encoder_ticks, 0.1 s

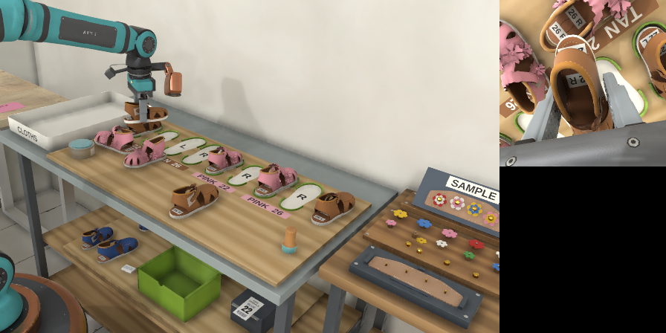R joints -9 -3 109 0 74 27, 609 84 123, -1 0 -100, 30 95 -1, 43. Base. Camera -169 -1122 675, 65 61 -45, 71 -71 7
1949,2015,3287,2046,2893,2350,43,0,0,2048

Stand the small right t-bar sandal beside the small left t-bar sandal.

1943,2080,3246,2047,2863,2136,39,0,0,2048
